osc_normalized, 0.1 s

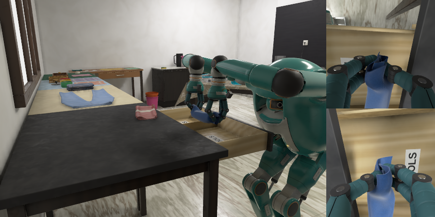R 463 -180 889, 6 -1 -100, -100 0 -6, 0, tips 0 -6 141, 12 10 145, -12 12 145. L 469 16 891, 6 0 -100, 100 2 6, 2, tips 0 7 141, 12 -13 145, -12 -12 145. Base. Camera 1073 860 1188, -38 -89 -24, -92 40 -2

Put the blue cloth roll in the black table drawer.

[-0.101, -0.051, -0.084, 0.000, 0.000, 0.000, 1.00, 0.000, 0.000, 0.000, 0.000, 0.000, 0.000, 0.000, 0.000, 0.000, -0.097, -0.047, -0.085, 0.000, 0.000, 0.000, 1.00, 0.000, 0.000, 0.000, 0.000, 0.000, 0.000, 0.000, 0.000, 0.000, 0.000, 0.000, 0.000]
